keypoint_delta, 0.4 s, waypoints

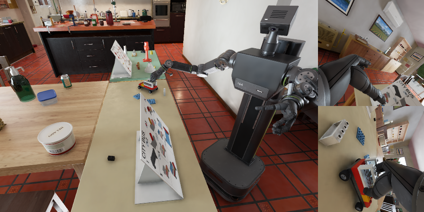R -59 595 1278, -54 81 22, -51 -11 -85, 31, tips 12 20 104, 20 65 105, 6 62 104, -9 35 51, -19 33 47. L 357 329 430, -97 23 -4, -4 0 100, 81, tips 13 10 103, 18 -89 104, 3 -89 105, -11 -90 102, -24 -88 86. Base. Camera 1425, 0 55 83, 100 1 0

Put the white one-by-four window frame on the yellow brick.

R500457499498500497503501505t500499500i500494500m500499500r500498505l501500502 L500500500 B500500500
